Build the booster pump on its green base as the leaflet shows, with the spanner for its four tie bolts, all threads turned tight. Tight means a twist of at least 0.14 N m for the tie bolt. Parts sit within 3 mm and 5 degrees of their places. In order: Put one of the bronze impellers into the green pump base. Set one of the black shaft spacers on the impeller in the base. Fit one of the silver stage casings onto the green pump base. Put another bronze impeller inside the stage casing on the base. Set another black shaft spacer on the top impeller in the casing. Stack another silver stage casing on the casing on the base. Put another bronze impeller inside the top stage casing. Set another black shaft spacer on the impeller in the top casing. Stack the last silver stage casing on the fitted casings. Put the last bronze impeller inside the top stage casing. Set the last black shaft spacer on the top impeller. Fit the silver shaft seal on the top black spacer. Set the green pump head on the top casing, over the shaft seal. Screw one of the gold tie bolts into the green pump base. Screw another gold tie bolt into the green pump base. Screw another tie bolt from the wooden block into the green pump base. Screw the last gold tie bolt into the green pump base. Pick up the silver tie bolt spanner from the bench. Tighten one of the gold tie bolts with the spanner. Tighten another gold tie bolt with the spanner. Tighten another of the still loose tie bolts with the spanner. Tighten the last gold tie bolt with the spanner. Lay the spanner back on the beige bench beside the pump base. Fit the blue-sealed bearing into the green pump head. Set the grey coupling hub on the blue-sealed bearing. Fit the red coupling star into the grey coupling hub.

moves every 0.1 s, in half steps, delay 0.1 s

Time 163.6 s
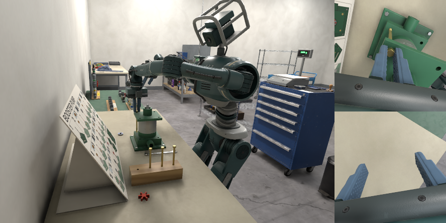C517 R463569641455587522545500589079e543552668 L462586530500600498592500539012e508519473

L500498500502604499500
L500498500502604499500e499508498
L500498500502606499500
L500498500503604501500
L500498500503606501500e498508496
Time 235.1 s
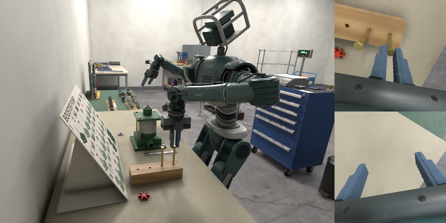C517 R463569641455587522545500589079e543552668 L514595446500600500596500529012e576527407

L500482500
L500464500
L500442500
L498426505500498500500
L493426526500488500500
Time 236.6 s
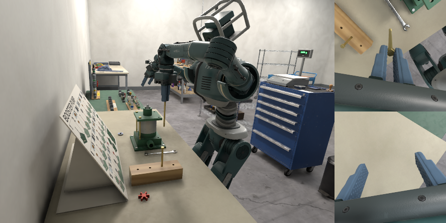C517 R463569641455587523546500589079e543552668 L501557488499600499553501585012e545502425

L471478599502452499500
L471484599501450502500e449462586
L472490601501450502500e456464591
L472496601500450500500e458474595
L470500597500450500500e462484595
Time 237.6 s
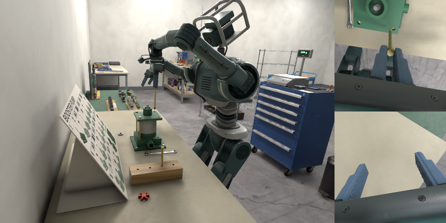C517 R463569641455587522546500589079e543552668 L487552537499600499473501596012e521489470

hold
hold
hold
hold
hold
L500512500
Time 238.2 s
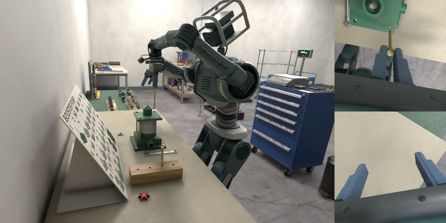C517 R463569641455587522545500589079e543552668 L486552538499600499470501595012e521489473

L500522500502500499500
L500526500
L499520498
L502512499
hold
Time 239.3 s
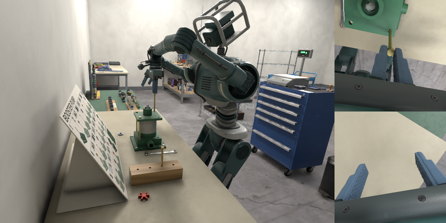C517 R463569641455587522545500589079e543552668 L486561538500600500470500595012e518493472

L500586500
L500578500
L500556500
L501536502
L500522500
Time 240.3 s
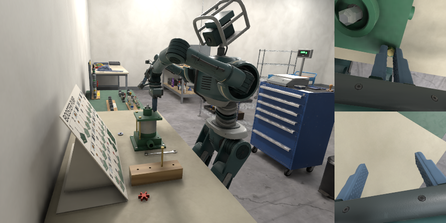C517 R463569641455587522545500589079e543552668 L486585538500600499470501596012e513503474

L500502500501564502500
L498502501501586502500e496516491
L498502501500598500500
L498502501500604500500
L498500501500606500500e494522492
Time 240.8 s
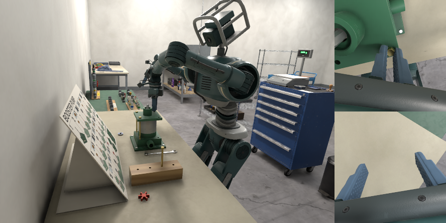C517 R463569641455587522545500589079e543552668 L486585538499600499527501596012e512506472

L499500503500606500500
L499500503502606499500
L499500503502606499500e496518493
L499500503502606499500
L499500503500604500500
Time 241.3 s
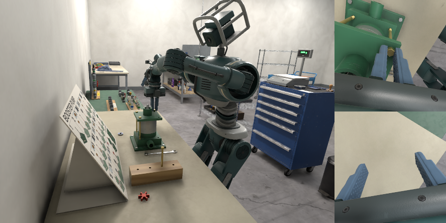C517 R463569641455587522545500589079e543552668 L486585537500600499595500531012e511512470

L499500503502606499500e497516495
L499500503502606499500
L499500503503606501500
L501500502503604501500e497516495
L501500502500606500500
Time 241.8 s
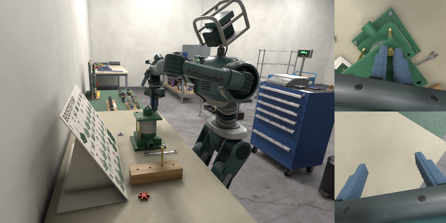C517 R463569641455587522545500589079e543552668 L486585537500600499579499439012e510517469

L501500502500606500500e498508501
L501498502502604499500
L501498502500606500500
L501498502502604499500e498514496
L500498500502604499500
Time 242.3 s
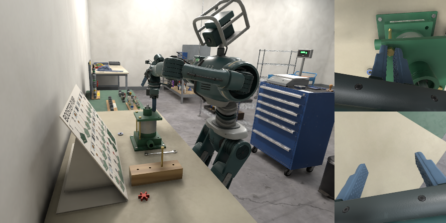C517 R463569641455587522545500589079e543552668 L486585538500600498493498400012e509520468

L500498500500602500500e499508498
L500498500500592500500
L500498500502576499500
L500498500502542499500
L500498500500514500500
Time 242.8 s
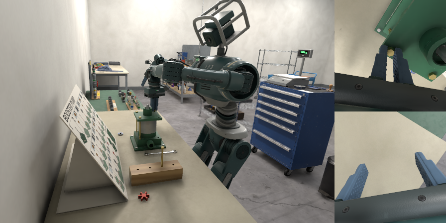C517 R463569641455587522545500589079e543552668 L486586538500600499419499441012e509523468

hold
hold
L500498500500500500510
hold
hold
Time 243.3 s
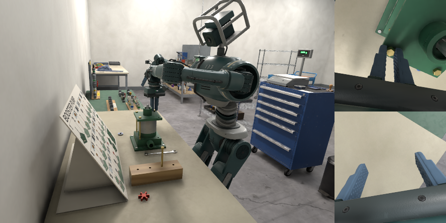C517 R463569641455587522545500589079e543552668 L486585538500600499416499447018e509523468

hold
L500500500500484500500e502490499
L500500500500454500500
L500500500500426500500
L500502500500408500500
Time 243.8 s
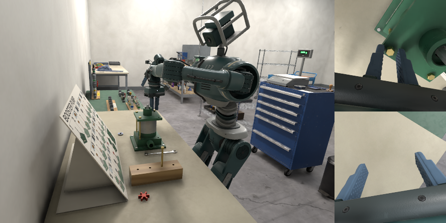C517 R463569641455587522545500589079e543552668 L486585538500600499430499429022e509522468

L500502500500398500500e501490502
L500500500500396500500
L500498500500396500500e502484504
L500500500500396500500
L500500500500394500500
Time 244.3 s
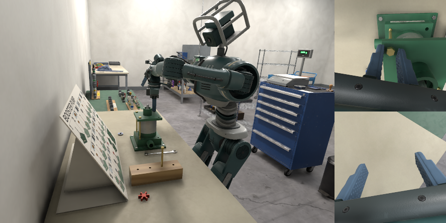C517 R463569641455587522545500589079e543552668 L485585538500600499516499401022e509520468

L502500499500396500500e502486504
L500500500500396500500
L500500500500396500500
L500500500499394498500e503484505
L500500500499394498500
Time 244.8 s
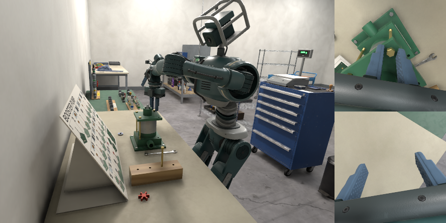C517 R463569641455587522546500589079e543552668 L486585538500600499591500458022e510517469

L500500500500394500500
L500500500500396500500e504480504
L500500500500394500500
L500500500500394500500
L500502500500394500500e504482507
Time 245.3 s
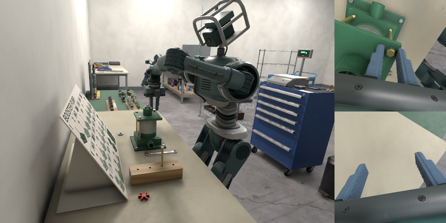C517 R463569641455587522545500589079e543552668 L485585538499600499585501552022e511512470

L500500500500396500500
L500500500500396500500e505476511
L500500500500396500500
L500500500500396500500e508476512
L500500500500396500500
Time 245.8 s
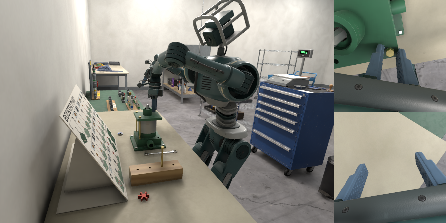C517 R463569641455587522546500589079e543552668 L485585538499600499505501600022e512506473

L500500500500394500500e509474513
L500500500500394500500
L500500500500402500500
L500500500500414500500e510476515
L500500500500440500500
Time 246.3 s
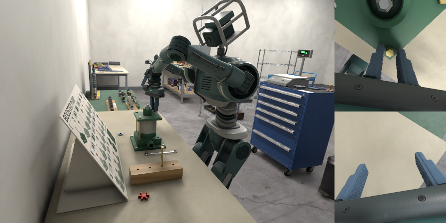C517 R463569641455587522545500589079e543552668 L486585538499600499422500563022e514500476

L500500500500472500500
hold
hold
L500500500500500500478
hold
hold
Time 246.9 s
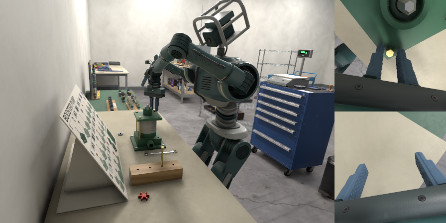C517 R463569641455587522545500589079e543552668 L485585538499600499411500546020e515498478

hold
L500500500500506500500
L500500500500530500500
L500500500500560500500
L500500500502584499500e493520486
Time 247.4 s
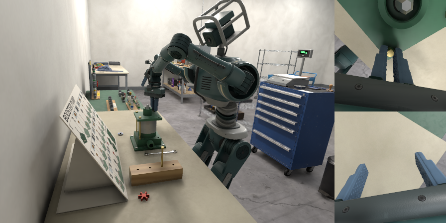C517 R463569641455587522545500589079e543552668 L486585538499600499416500554012e515498477

L500500500502596499500
L500498500500602500500
L500498500500604500500e491524487
L500498500500604500500
L500498500500604500500e495518489
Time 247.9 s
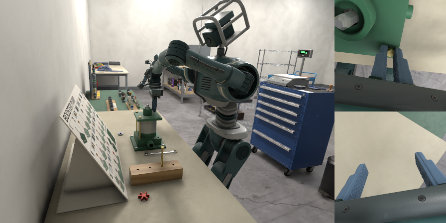C517 R463569641455587522545500589079e543552668 L486586538499600499488501599012e512505473

L500498500500604500500
L500498500500606500500
L500498500500604500500e496518491
L500498500500602500500
L500498500500604500500
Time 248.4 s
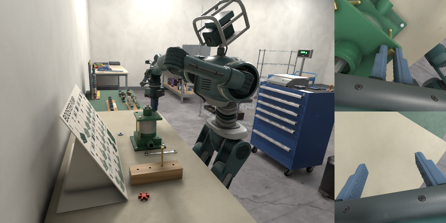C517 R463569641455587522545500589079e543552668 L486586538499600499575501566012e511511471

L500498500500604500500e497514495
L500498500500604500500
L500498500500604500500
L500498500500604500500e498512496
L500498500500604500500
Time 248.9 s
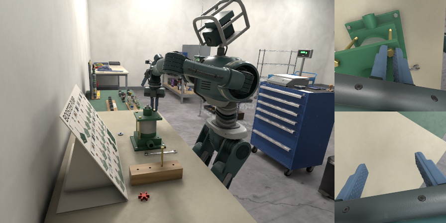C517 R463569641455587522545500589079e543552668 L486586538499600499597500476012e510516469

L498496501500604500500
L498496501500604500500e499508498
L498496501500604500500
L498496501500604500500
L498496501500602500500e499508498
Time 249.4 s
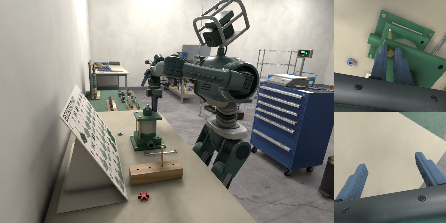C517 R463569641455587522545500589079e543552668 L486586538500600499535499406012e509519468

L498496501500602500500
L498496501500604500500
L498496501500602500500e499508498
L498496501501592502500
L498496501501576502500
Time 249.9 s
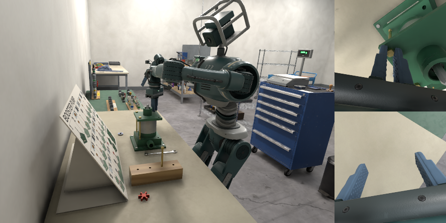C517 R463569641455587522545500589079e543552668 L486586538500600499443499418012e509522468

L498496501500544500500
hold
hold
hold
L498496501500500500510
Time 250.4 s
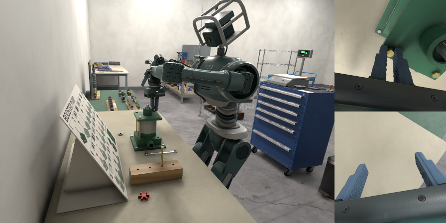C517 R463569641455587522545500589079e543552668 L486586537500600499418499443012e509524468

hold
hold
hold
L502502499500482500500e502490499
L502500499500454500500
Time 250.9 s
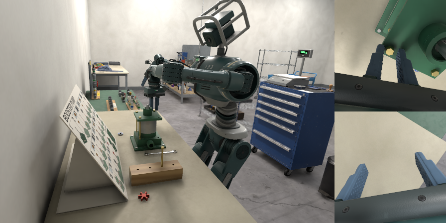C517 R463569641455587522545500589079e543552668 L485585538500600499418499443022e509523468

L500500500500428500500
L500500500500408500500
L500500500500398500500e501488502
L501500502500394500500
L500500500500396500500
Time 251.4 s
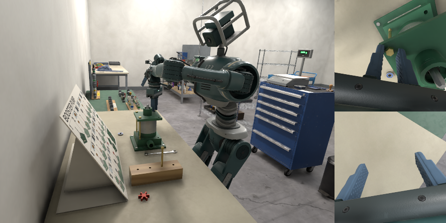C517 R463569641455587522545500589079e543552668 L486585537500600499473499404022e509521468

L500500500500396500500e503486501
L500500500500394500500
L500500500500396500500
L500500500500396500500e502486504
L500500500500396500500
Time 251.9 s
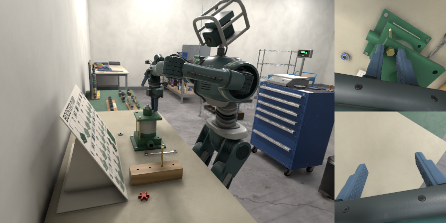C517 R463569641455587522545500589079e543552668 L486585538500600499564500423022e509518468

L500500500500394500500e503482505
L500500500500394500500
L500500500500396500500
L500500500500396500500e504480504
L500500500500394500500
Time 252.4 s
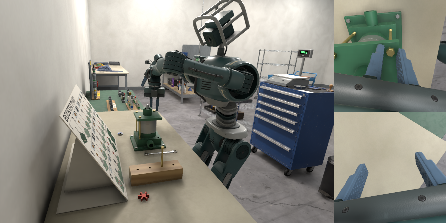C517 R463569641455587522545500589079e543552668 L486585538499600499600501510022e510514469

L502500499500394500500
L500500500500394500500e504482507
L500500500502396499500
L500500500500396500500e506478508
L500502500500396500500
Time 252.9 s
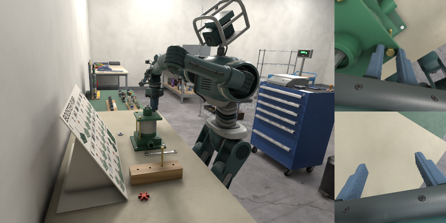C517 R463569641455587522545500589079e543552668 L485585538499600499547501588022e511509471

L500500500500394500500e506476513
L500500500500394500500
L500500500500396500500e509474513
L500500500500396500500
L500498500500402500500
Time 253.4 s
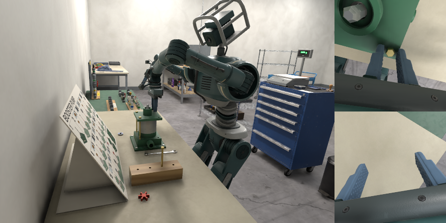C517 R463569641455587522546500589079e543552668 L486586538499600499454501589022e513503475

L500500500500414500500e509476513
L500502500500438500500
L500500500500472500500
hold
hold
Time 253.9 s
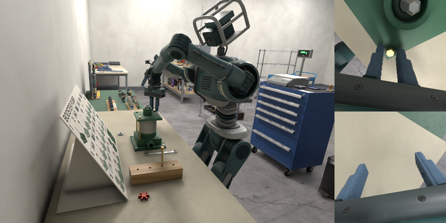C517 R463569641455587522546500589079e543552668 L486586538499600499409500542022e515498478

hold
L500500500500500500478
hold
hold
hold
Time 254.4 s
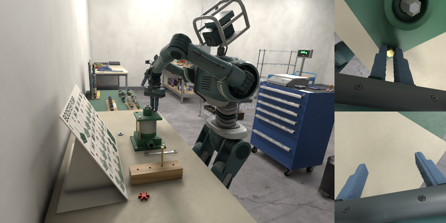C517 R463569641455587522545500589079e543552668 L486586538500600499409500542013e515498478

hold
hold
L500500500500516500500
L500500500500546500500
L500500500500574500500
L500498500500592500500e493520486
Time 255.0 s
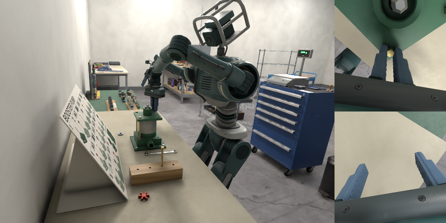C517 R463569641455587522545500589079e543552668 L486586538499600499421500562012e514500477

L500498500502602499500
L500498500502604499500e493522486
L500498500500606500500
L500498500500604500500
L500498500500604500500e495522489
